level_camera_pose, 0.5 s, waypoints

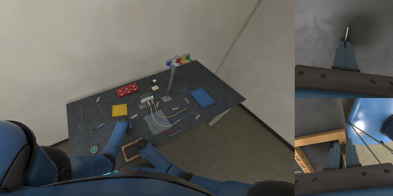R -30 972 190, 0 100 0, 42 0 -91, 14. L -171 969 358, 0 100 0, 91 0 42, 2. Base. Camera 988, 0 80 60, 100 0 0
R492743297500600500542500409014 L457742340500600500591500542002 B500500500

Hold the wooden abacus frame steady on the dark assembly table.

R492743297500600500542500409000 L458743338500600500591500542000
